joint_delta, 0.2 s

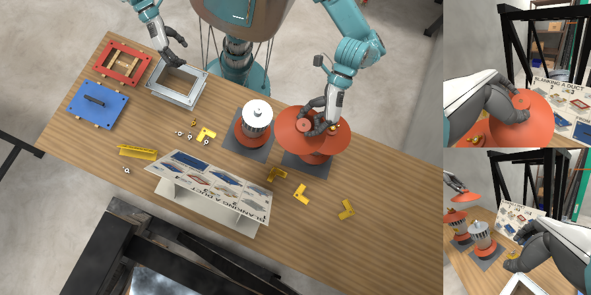R joints 43 30 -34 128 61 -79 57, 388 -24 342, -25 59 -77, 92 38 -1, 48, tips 15 15 125, 21 79 126, 5 78 125. L joints 10 54 27 128 50 -89 74, 447 418 392, 46 -43 -78, -69 -73 0, 24, tips 15 -20 124, 16 -73 125, 6 -45 62. Torso joints 404. Base. Camera 839 356 1251, -25 -13 -96, -48 88 1

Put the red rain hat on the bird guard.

R501499499499499500501499t500500500i500500500m500500500 L500500501498501500498485t502483496i502517496m500500500 B498444515
